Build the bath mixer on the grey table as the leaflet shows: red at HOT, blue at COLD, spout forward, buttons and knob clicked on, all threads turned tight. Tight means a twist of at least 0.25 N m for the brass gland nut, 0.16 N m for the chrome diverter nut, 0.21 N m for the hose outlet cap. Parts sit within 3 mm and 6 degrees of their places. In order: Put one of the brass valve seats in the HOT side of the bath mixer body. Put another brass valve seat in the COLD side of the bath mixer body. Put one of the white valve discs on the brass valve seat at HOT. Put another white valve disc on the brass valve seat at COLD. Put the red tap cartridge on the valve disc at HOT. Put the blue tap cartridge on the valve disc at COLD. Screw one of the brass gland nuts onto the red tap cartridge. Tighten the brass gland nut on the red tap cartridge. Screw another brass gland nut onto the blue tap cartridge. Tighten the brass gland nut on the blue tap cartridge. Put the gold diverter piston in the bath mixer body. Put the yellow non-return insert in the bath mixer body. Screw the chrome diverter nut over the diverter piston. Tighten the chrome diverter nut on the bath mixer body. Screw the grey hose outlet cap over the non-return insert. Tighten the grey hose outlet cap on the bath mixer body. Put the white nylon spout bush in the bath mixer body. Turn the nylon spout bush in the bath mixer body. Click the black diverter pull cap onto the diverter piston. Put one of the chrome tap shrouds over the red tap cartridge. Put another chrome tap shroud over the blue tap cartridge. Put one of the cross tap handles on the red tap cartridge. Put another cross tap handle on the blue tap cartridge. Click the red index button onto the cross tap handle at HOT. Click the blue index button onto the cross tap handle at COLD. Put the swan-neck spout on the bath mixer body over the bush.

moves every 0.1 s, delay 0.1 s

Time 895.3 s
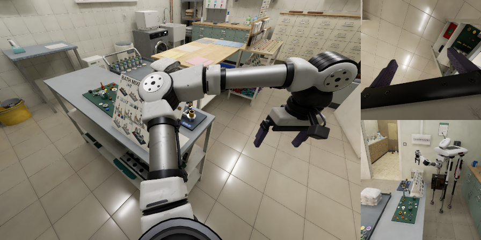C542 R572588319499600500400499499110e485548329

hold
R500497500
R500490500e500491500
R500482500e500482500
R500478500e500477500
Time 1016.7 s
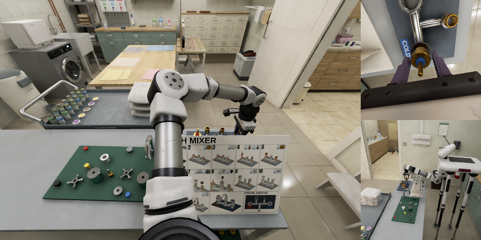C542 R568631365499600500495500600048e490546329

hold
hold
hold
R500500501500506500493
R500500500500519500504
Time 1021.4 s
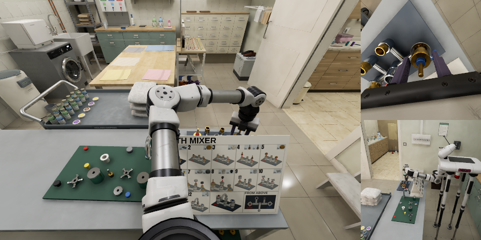C542 R568632365499600500593501464049e486558332

R500500500500438500500
R500500500500438500500
R500500500500438500500
R501500500500438500500
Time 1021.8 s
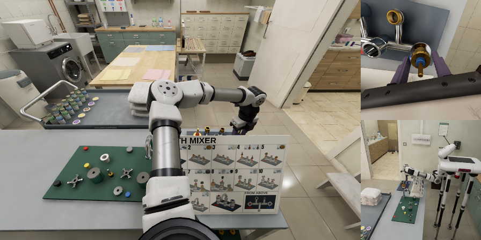C542 R568632365499600500588501548049e488553331

R500500500500438500500
R500500500499445500500
R500500500499456500500
R500500500500473500500
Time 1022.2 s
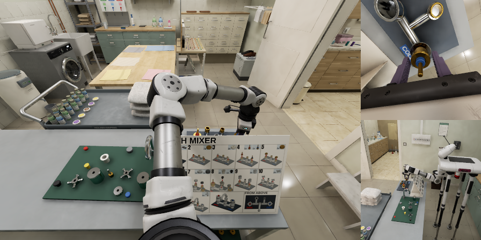C542 R568632365499600500523500597049e490548330

hold
R500500500500498500500
hold
hold
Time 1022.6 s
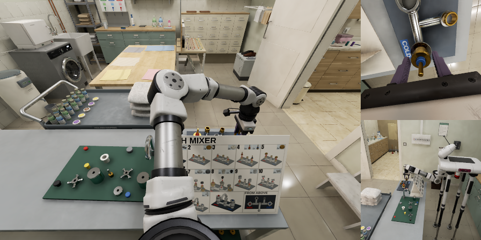C542 R568632365500600500499500600049e490547329

R500500500500500500485
hold
hold
hold
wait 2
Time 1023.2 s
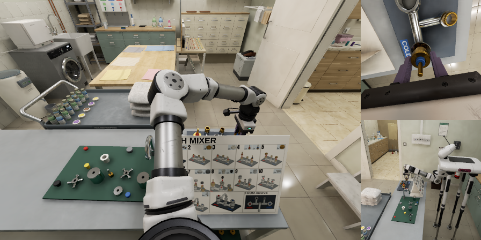C542 R568632365499600500499500600039e490547329

R500500500500505500500
R499500500500517500493
R499501500500532500500
R499501501500546500504
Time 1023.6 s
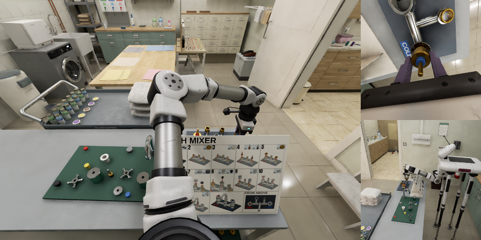C542 R568632365500600499514501599039e490547329

R499501501500554500500
R499501501500558500500
R499501501500558500500
R499501501500558500500
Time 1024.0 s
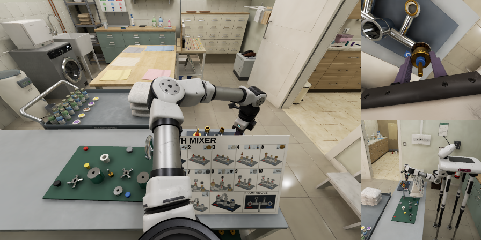C542 R568632365499600499578501563039e488552331

R499501501500558499500
R499501501500558499500
R500501501500558499500
R500501501501558499500
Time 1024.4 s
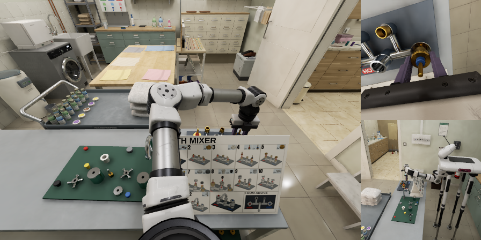C542 R568632365499600499599501487039e487557332

R500501501500559499500
R500501501500559499500
R500501501500558499500
R500501501500558499500
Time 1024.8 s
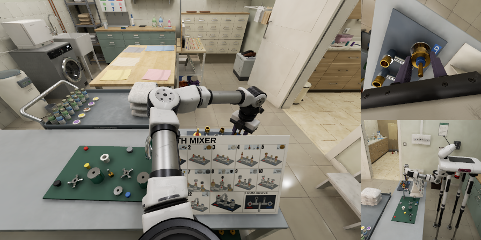C542 R568632365498600500558501418039e486560333

R500501501500558499500
R500501501499558499500
R500501501499555500500
R500501500499546500500
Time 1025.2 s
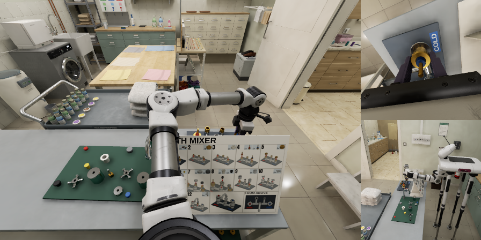C542 R568632365499600500481500402039e485564333

R500501500500534500500
R500501500500518500500
hold
hold
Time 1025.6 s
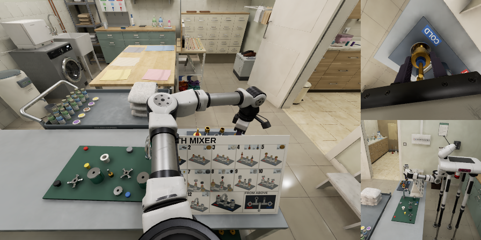C542 R568632365499600500444500417039e485566333

R500501500499500500510
hold
hold
hold
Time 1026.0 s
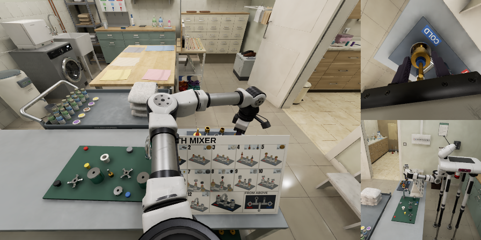C542 R568632365499600500444499417049e485566333

R500499500500499500500
R500499500500489500500
R500499500500475500500
R501500500500460500500
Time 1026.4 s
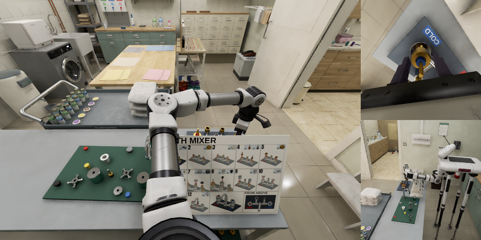C542 R568632365499600499452499412049e485566333

R501500500500449500500
R500500500500444500500
R500500500500442500500
R500500499500442500500
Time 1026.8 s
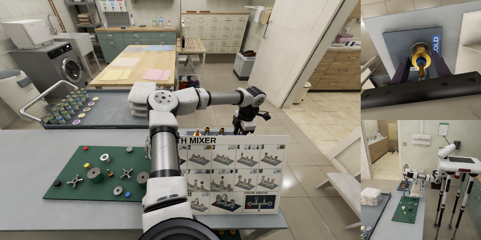C542 R568632365499600500521500402049e485563333

R500500500500442500500
R500500500500442500500
R500500500500442501500
R500500500500442501500
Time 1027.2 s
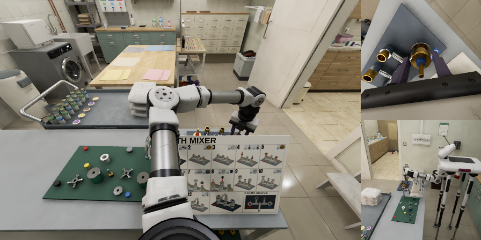C542 R568632365500600500586500448049e486560332

R500500500500442500500
R500499500500441500500
R500499500500442500500
R501500500500442500500
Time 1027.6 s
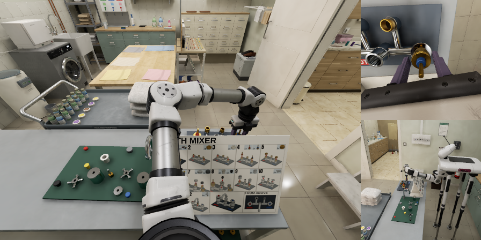C542 R568632365499600500596501527049e487556332

R500500500500442500500
R500500500500442500500
R500500500500442500500
R500500500499449500500
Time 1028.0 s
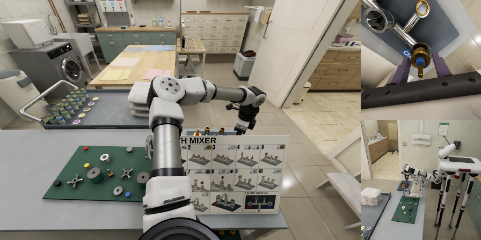C542 R568632365499600500547500588049e489551330

R500500500499459500500
R500500500500475500500
R500500499500489500500
R500500500
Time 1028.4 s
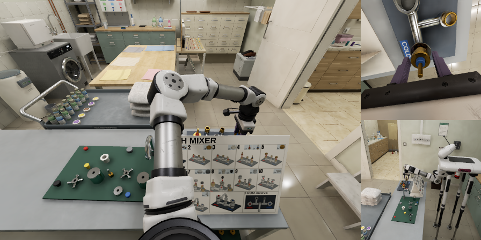C542 R568632365500600500499500600049e490547329

hold
hold
R500500500500501500485
hold
hold
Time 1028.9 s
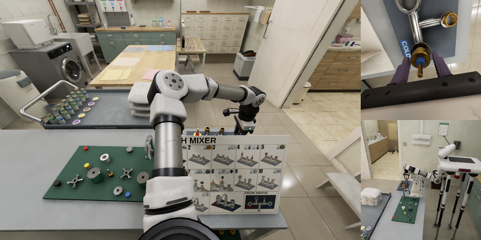C542 R568632365500600499499501600049e490547329

hold
hold
hold
R500500500501505500492
R500500501501517500500
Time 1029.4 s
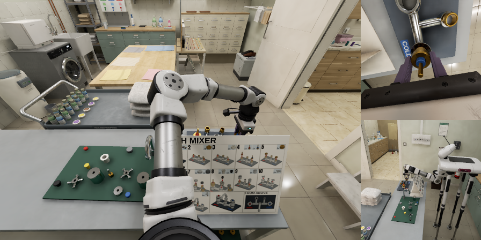C542 R568632365500600499499501600039e490547329

R500501501501532500500
R500501501501545500500
R500501501501554500500
R500501501501558500500
